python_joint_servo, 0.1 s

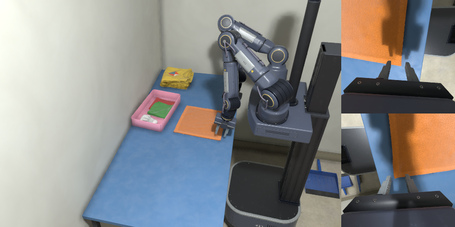R joints 1 64 13 136 -132 42 50, 299 -102 46, 19 4 -98, 98 -2 19, 39. L joints -39 71 -36 137 -29 -31 -42, 305 143 46, 19 -5 -98, -98 3 -19, 39. Torso joints 592. Base. Camera 187 1443 1159, 24 -76 -60, -96 -28 -3
right.servo_j([0.023, 1.125, 0.232, 2.373, -2.302, 0.735, 0.869])
right.gripper.move(0.039)
left.servo_j([-0.682, 1.242, -0.631, 2.399, -0.498, -0.534, -0.728])
left.gripper.move(0.039)
torso.move(0.592)
base.move(0.000, 0.000, 0.000)

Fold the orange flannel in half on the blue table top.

right.servo_j([-0.038, 1.054, 0.188, 2.344, -2.134, 0.581, 0.756])
left.servo_j([-0.613, 1.129, -0.581, 2.363, -0.624, -0.353, -0.692])
torso.move(0.591)
